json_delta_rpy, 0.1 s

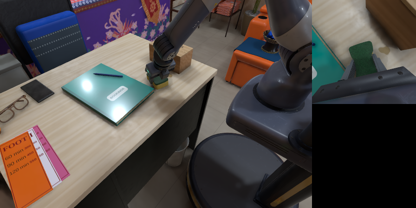R 495 151 772, 38 -22 -90, -34 -94 8, 50. Camera 69 631 1273, 47 -51 -72, -75 -66 -1

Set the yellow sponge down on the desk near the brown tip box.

{"arm": {"position": {"x": 8.6, "y": 1.2, "z": -0.9}, "grip": 0.44}}
